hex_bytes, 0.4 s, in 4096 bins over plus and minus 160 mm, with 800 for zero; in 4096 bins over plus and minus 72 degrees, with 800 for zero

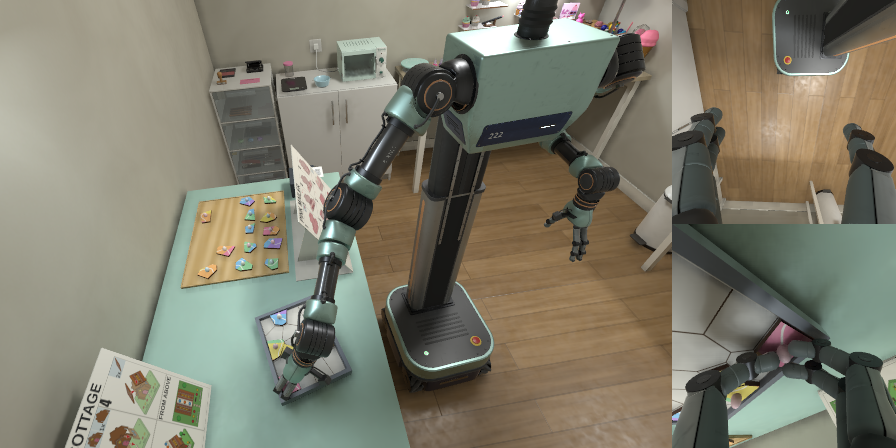R -173 905 367, -39 92 -2, -38 -18 -91, 4, tips 0 -13 130, 12 12 132, -12 6 130. L 679 845 772, -3 100 0, -15 0 99, 126, tips 0 75 145, 12 -74 147, -12 -74 147. Base. Camera 930, -4 69 72, 100 5 0

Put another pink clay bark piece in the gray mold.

8017FC803800800800E908007AA80E8008698178008327FE800800800800800800000800800800800800800800800800800800800
